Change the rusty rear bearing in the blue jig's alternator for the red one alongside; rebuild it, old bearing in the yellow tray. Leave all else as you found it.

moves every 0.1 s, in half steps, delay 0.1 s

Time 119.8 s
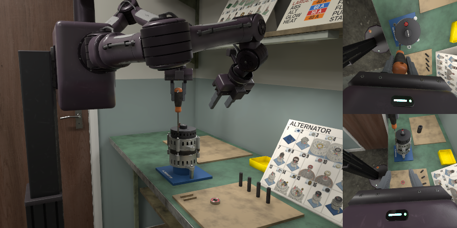C510 R537536484471571565591500541050e495492395 L505540545500600500600500497033e450444592

L497498502500608500500
L497498502500608500500e492478471
L498498501500608500500
L497498502500608500500
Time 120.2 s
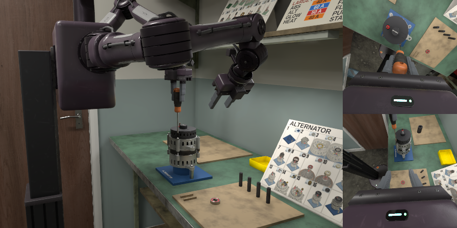C510 R537536484472571565591500541050e495492395 L505540545500600500566500425033e447438588

L496498501500608500500e490482471
L496498501499610498500
L497498502499610498500e497492485
L497498502500608500500e505500497
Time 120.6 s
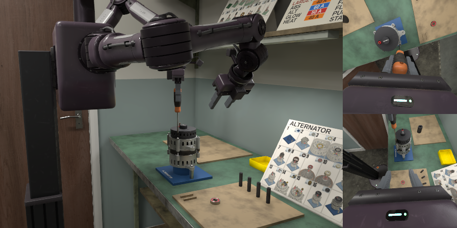C510 R537536484471571565591500541050e495492395 L505540545500600500488500401033e444434582

L497500502500608500500e505502494
L498500501500608500500e505502497
L497498499500608500500e507506500
L497498499500610500500e505502497
